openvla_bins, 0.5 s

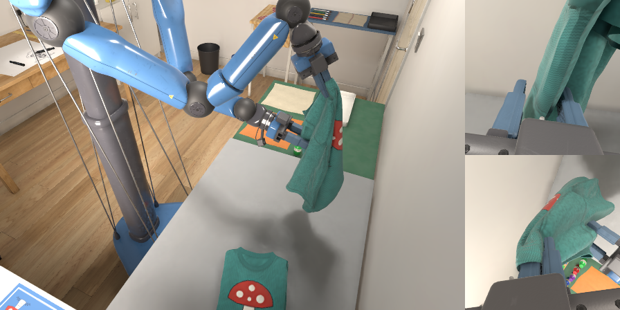R 245 -168 785, 51 68 53, -86 46 23, 6. L 237 -50 969, 88 45 -17, -44 61 -66, 40. Base. Camera 958, 1 -73 -68

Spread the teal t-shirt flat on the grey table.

128 128 128 128 128 128 0 128 128 128 128 128 128 0 128 128 128
